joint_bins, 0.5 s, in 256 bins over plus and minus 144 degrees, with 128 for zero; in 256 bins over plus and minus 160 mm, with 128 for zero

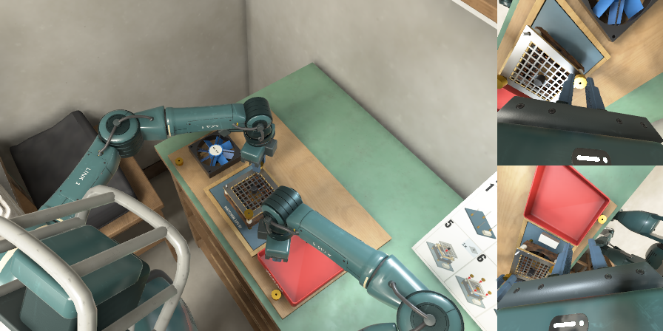R joints 116 40 -108 121 -73 79 146, 363 -128 956, 0 1 -100, -93 -36 0, 32. L joints 96 9 -100 60 -80 85 147, 565 40 910, 1 -1 -100, 99 11 1, 22. Torso joints 334. Base. Camera 39 -272 1854, 45 30 -84, 51 -86 -3

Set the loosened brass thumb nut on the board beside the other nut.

128 128 128 128 128 128 128 73 128 128 128 128 128 128 135 85 128 128 128 128
